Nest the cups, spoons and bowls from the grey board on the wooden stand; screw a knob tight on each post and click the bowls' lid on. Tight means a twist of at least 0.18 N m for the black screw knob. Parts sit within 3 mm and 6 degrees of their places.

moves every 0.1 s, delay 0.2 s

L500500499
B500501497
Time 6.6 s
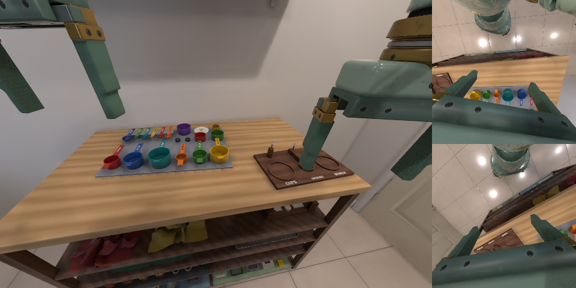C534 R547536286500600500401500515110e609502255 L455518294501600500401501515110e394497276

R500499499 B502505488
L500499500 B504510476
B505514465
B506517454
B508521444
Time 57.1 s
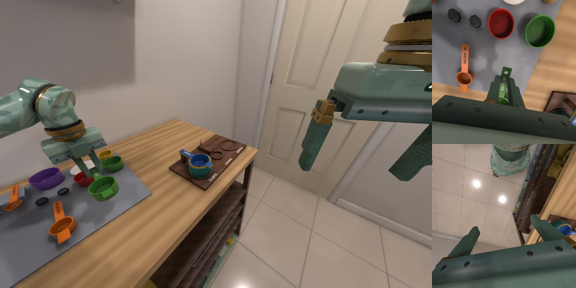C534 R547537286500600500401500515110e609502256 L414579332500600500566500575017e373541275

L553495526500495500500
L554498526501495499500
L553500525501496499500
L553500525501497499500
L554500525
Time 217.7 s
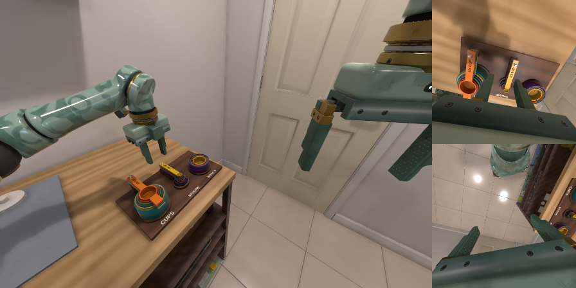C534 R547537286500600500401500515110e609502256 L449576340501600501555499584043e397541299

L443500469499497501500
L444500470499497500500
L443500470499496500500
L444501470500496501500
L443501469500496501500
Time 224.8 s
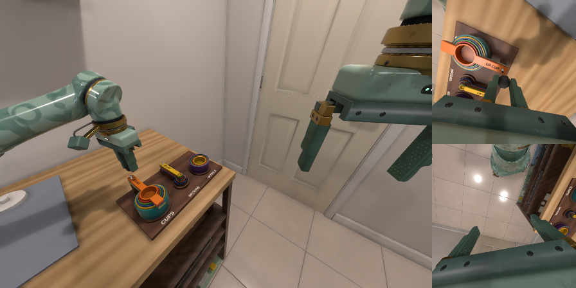C534 R547537287500600500401500515110e609502256 L437578333500600500410500543024e383541288

hold
hold
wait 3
L500500498
L499501496
L498502495
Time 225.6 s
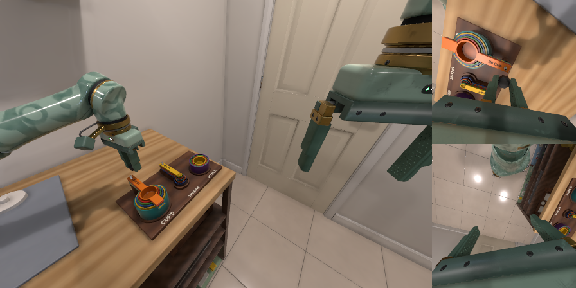C534 R547537287500600500401500515110e609502256 L437578333500600500410500543024e383541288

L497501494
L498501494
L498501495
L498501495
L498501495
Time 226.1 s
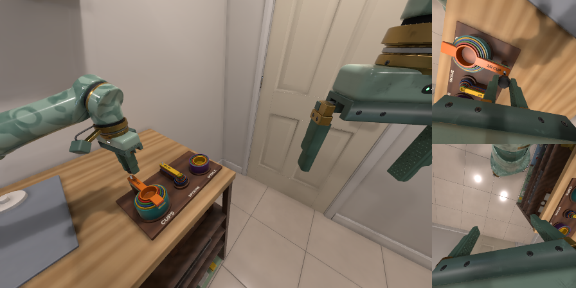C534 R547537287500600500401500515110e609502256 L436579331500600500410500543024e381542286

L499502496500501500500
L499503497
L499504498
L499505498
L500500499
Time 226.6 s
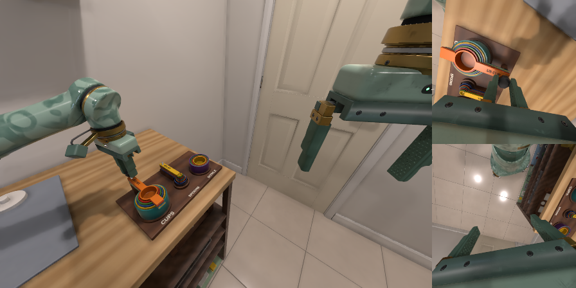C534 R547537287500600500401500515110e609502256 L435580329500600501410500544024e380543285

hold
hold
hold
hold
hold
L502496503
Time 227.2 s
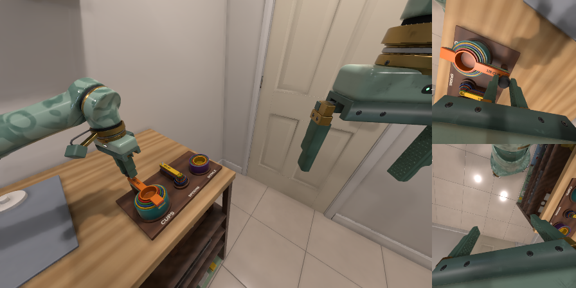C534 R547537287500600500401500515110e609502256 L435580329500600500410500544024e380543285

L504493508499500500500
L505495510
L504498510
L503499507
hold
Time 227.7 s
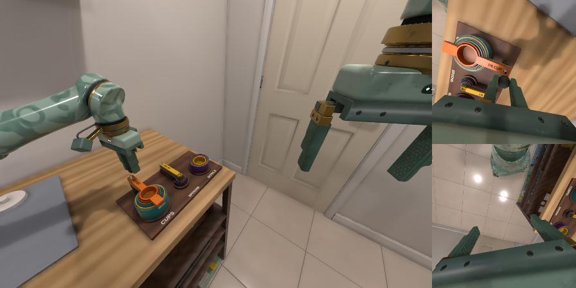C534 R547537287500600500401500515110e609502256 L437579333500600499410500544024e383542288

L500499500501500500500
hold
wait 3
L500500498
L499500496
L498500495
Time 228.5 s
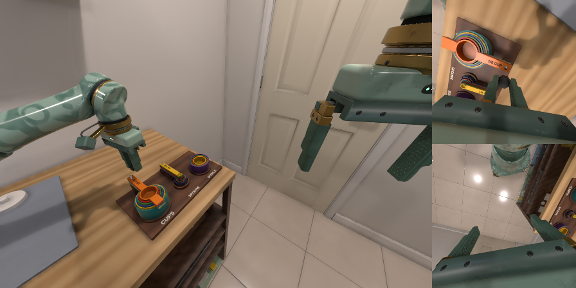C534 R547537287500600500401500515110e609502256 L437579334500600500410500544024e383542288

L497500494
L497500494
L498500494
L498500495
L498499495
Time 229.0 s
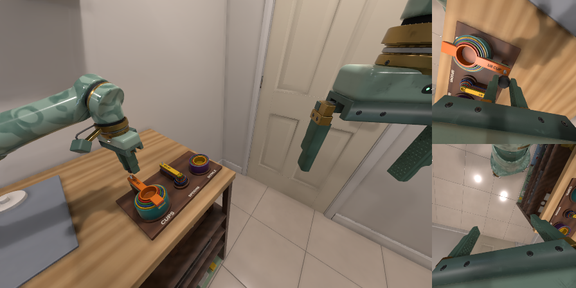C534 R547537287500600500401500515110e609502256 L436579331500600500410500544024e382542287

L498500494
L498501495500499500500
L499503497
L500504498
L500505499
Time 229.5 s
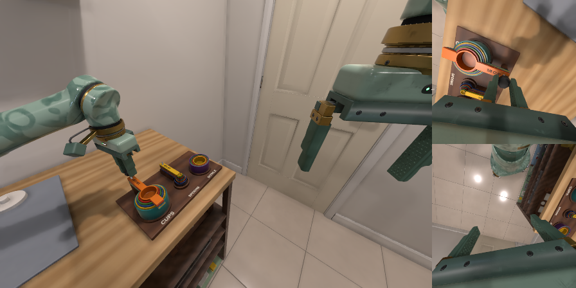C534 R547537287500600500401500515110e609502256 L435579329500600500410500544024e380542285

L500505499
L500505499
L500505499
L500504499
L500499499
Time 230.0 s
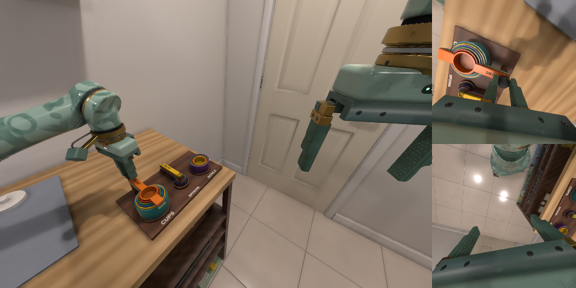C534 R547537287500600500401500515110e609502256 L435582328500600500410500543024e380544284

hold
hold
hold
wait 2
L500500499500502500500
L500500499500512500500
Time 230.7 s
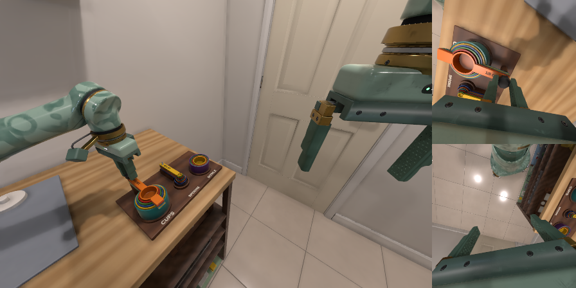C534 R547537287500600500401500515110e609502256 L435582328500600500410500543024e380544284

L500501499499525500500
L500501500500540500500
L500501500500551500500
L500501499500555500500
L500501499500556500500
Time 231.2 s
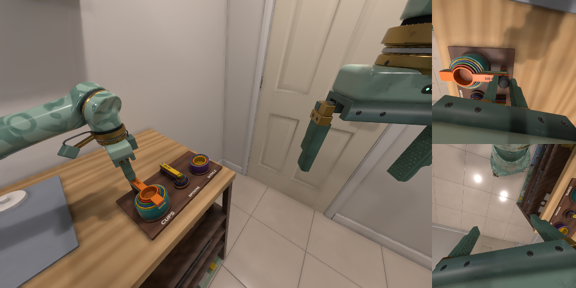C534 R547537287500600500401500515110e609502256 L435582329500600500438500578024e379543284

L500501499500556500500
L500501499500556499500
L501501499500556500500
L501501499500557500500
L501501499500557499500
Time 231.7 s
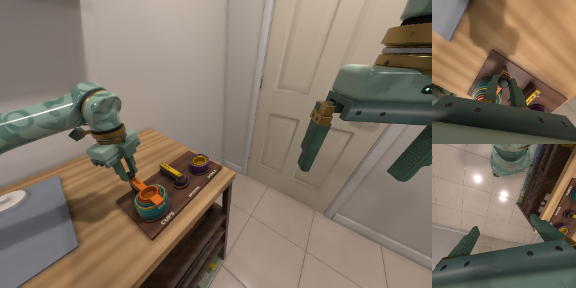C534 R547537287500600500401500515110e609502256 L435582329500600500546500589024e379539284

L501501499500556500500
L501501499500556500500
L501501499500556499500
L501501498500557499500
L500501498500557499500
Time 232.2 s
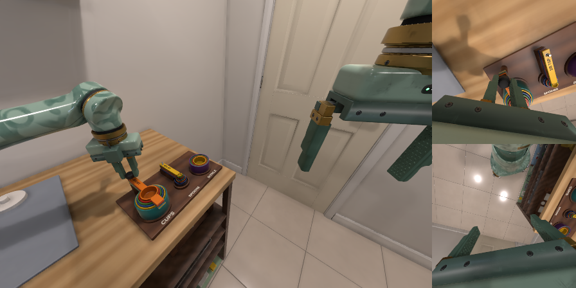C534 R547537287500600500401500515110e609502256 L435582329500600500600500505024e379537283

L500501498500556499500
L500501498500556500500
L500501498500557500500
L500501498499557500500
L500501498499556500500
